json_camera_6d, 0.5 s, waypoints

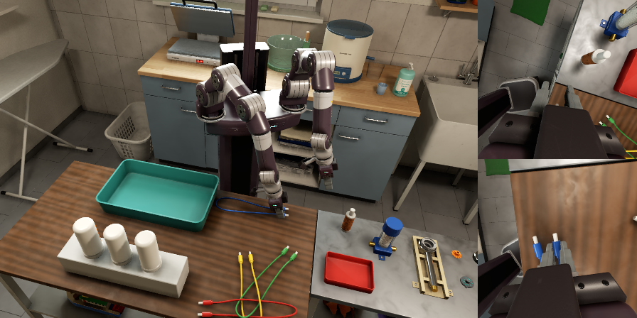R 178 231 1446, 28 74 61, -12 65 -75, 14. L 365 98 1393, 28 74 61, -9 66 -75, 34. Base. Camera 1148, 3 -75 -66
{"right": {"position": [0.178, 0.231, 1.446], "rotation": [0.953, -0.135, -0.270, -0.119, 0.653, -0.748], "gripper": 0.014}, "left": {"position": [0.365, 0.098, 1.393], "rotation": [0.956, -0.152, -0.252, -0.094, 0.655, -0.750], "gripper": 0.034}, "base": [0.000, 0.000, 0.000]}

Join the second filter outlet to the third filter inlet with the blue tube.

{"right": {"position": [0.170, 0.260, 1.368], "rotation": [0.953, -0.134, -0.270, -0.119, 0.655, -0.746], "gripper": 0.000}, "left": {"position": [0.358, 0.099, 1.393], "rotation": [0.956, -0.152, -0.252, -0.094, 0.654, -0.751], "gripper": 0.034}, "base": [0.000, 0.000, 0.000]}
